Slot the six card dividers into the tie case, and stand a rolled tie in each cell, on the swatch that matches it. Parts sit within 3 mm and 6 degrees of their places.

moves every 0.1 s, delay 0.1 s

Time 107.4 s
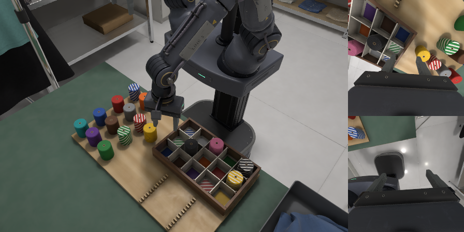C549 R449632507500600500434500575110e501550562 L487670387501600500403501523057e539559412

L471509510500490501500
L484510505500494501500
L493509502
L498505501500499501500
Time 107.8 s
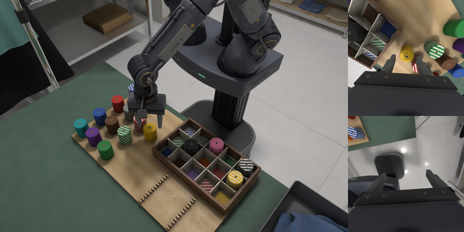C549 R449632508500600500434500575110e501550562 L479675390500600500401500512057e531562413

hold
L502499500500500500500
hold
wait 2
L501506500
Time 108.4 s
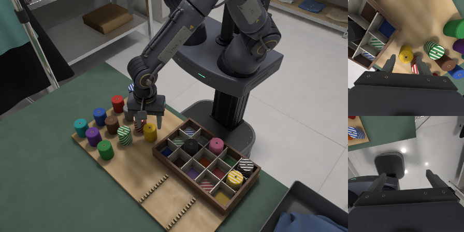C549 R449632508500600500434500575110e501550562 L479675390500600500401500512057e531563413

L501512500
L501514500
L501511500
hold
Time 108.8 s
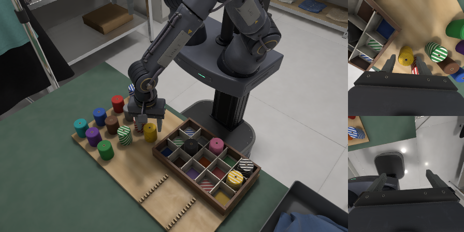C549 R449632507500600500434500575110e501550562 L479679389500600500401500512057e529565412

L501501500
hold
L501500500500500500483
hold
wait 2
